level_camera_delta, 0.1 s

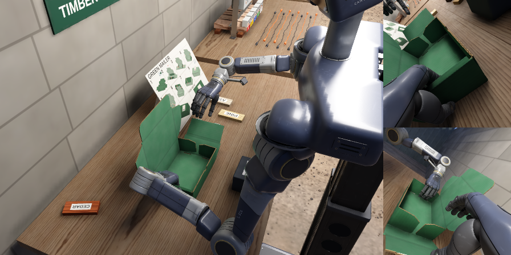R 50 766 1033, -27 87 -40, -48 -49 -73, 79, tips 15 0 124, 21 94 126, 4 94 125, -12 95 122, -28 93 108. L -81 900 724, 2 100 5, -42 5 -91, 4, tips 15 -38 123, 22 -56 125, 5 -56 122, -12 -58 120, -26 -56 109. Base. Camera 1767, -1 63 78, 100 1 0

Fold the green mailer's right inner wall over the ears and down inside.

R508507515498503502480t500512500i500489500m500488500r500489500l500486501 L500505499500500500496t500482492i499508496m500507497r500499500l500501500 B500500500
